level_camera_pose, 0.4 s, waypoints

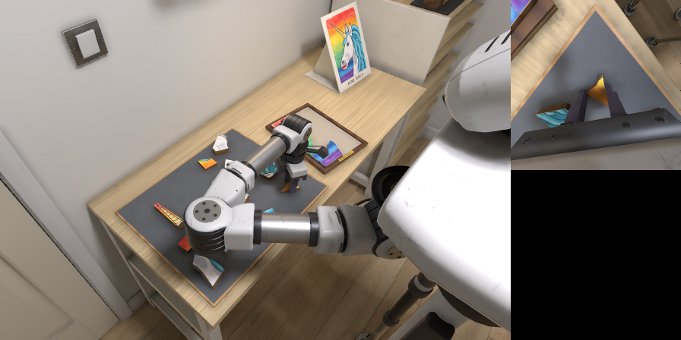R 107 815 676, 0 100 0, 27 0 -96, 34. Base. Camera 842, 0 74 67, 100 0 0
R527704419500600500527500404034 B500500500

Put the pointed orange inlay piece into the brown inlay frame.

R527697420500600500527500404024
